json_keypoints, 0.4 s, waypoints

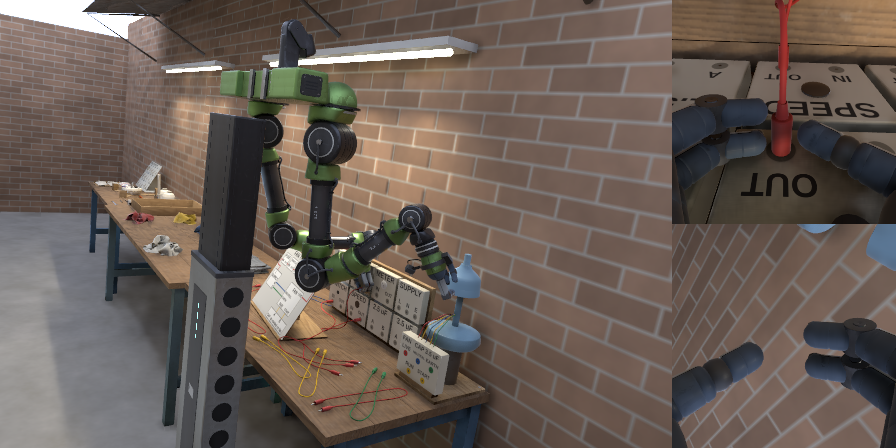R 362 -505 420, 75 1 -66, 47 69 55, 25, tips 0 -22 130, 12 20 131, -12 20 131. L 530 127 179, 15 0 -99, 5 100 1, 18, tips 0 17 127, 12 -18 130, -12 -18 130. Base. Camera -661 -1439 808, 54 82 -19, 84 -52 13
{"right": {"points": [271.6, -506.1, 498.4, 351.3, -520.8, 407.2, 372.6, -490.0, 431.8], "thumb": [0.0, -21.6, 129.7], "index": [11.5, 20.2, 130.6], "middle": [-11.5, 20.3, 130.6]}, "left": {"points": [512.9, 126.9, 297.4, 531.4, 146.0, 178.8, 529.6, 107.9, 178.5], "thumb": [0.0, 17.0, 126.9], "index": [11.5, -18.3, 129.7], "middle": [-11.5, -18.1, 130.0]}, "base": [0.0, 0.0, 0.000]}

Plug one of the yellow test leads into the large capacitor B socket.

{"right": {"points": [270.7, -506.0, 498.6, 350.5, -520.9, 407.4, 371.9, -489.9, 432.2], "thumb": [0.0, -21.9, 129.9], "index": [11.5, 20.3, 130.4], "middle": [-11.5, 20.4, 131.0]}, "left": {"points": [495.0, 127.0, 310.1, 513.5, 148.9, 191.6, 511.5, 105.0, 191.3], "thumb": [0.0, 20.8, 129.6], "index": [11.5, -20.9, 130.7], "middle": [-11.5, -19.5, 131.0]}}
